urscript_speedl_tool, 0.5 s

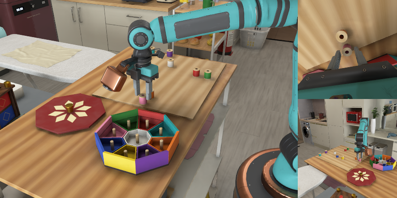R -33 531 918, 0 100 0, 79 0 -62, 43. Base. Camera 579, -1 52 86, 100 2 0

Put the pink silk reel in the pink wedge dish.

speedl(in_tool([0.000, 0.000, 0.004, 0.00, 0.00, 0.00]), a=5)
rq_move(156)
set_base([0.000, 0.000, 0.000])
